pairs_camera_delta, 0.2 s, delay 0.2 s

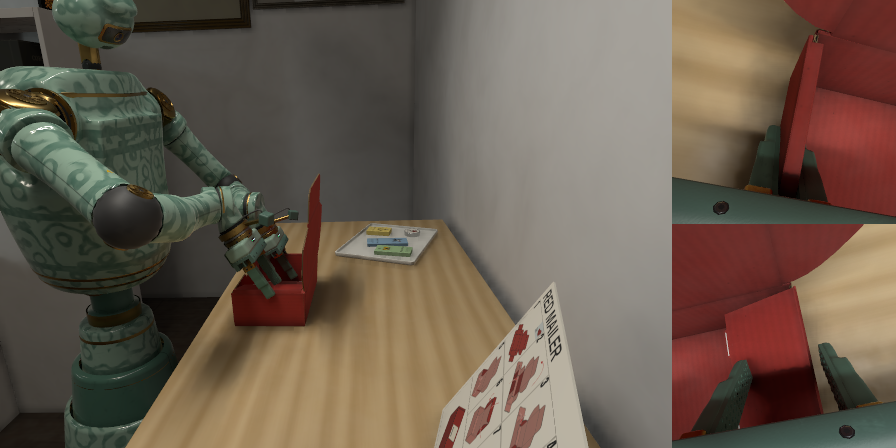R -140 133 981, 53 83 20, -7 27 -96, 62. L -115 130 1203, 51 83 21, -7 29 -96, 9. Base. Camera 490, -3 -96 -29

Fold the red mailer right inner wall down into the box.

R: position x=+1 y=+38 z=+4 grip=-18 | L: position x=+0 y=+2 z=+0 rotation rx=-0.2 ry=+0.1 rz=-1.0 grip=-9 | base forward=+0 left=+0 turn_left=+0.0
